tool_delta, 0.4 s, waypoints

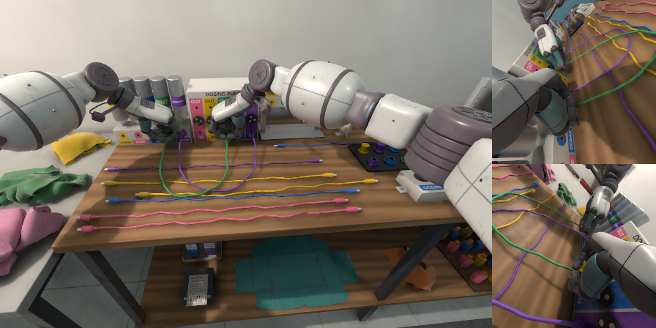R -68 413 674, -6 98 19, -100 -6 4, 0, tips 25 47 134, 28 67 135, 9 54 89. L -270 412 655, 4 98 21, -98 8 -20, 0, tips 24 -48 134, 28 -67 136, 9 -55 89. Base. Head -5 38. Camera 1248, 0 62 79, 100 0 0

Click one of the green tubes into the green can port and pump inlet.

R487499502507494494500t500504498i501497499m500500500 L487499503499501505500t501495498i501504498m500500500 B500500500 E500500
